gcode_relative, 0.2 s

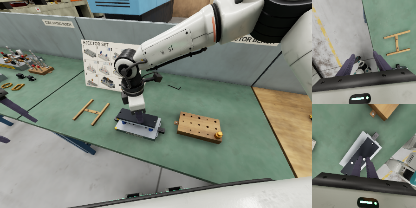R 417 32 99, 0 1 -100, -99 -14 0, 17. L 376 441 171, 0 0 -100, 87 -50 0, 72. Base. Head -7 49. Camera 148 -9 497, 65 -8 -75, -12 -99 0

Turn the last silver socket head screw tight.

T1 G91 G1 X-0.7 Y0.0 Z0.0 A-0.1 B-0.3 C17.9 S17.4
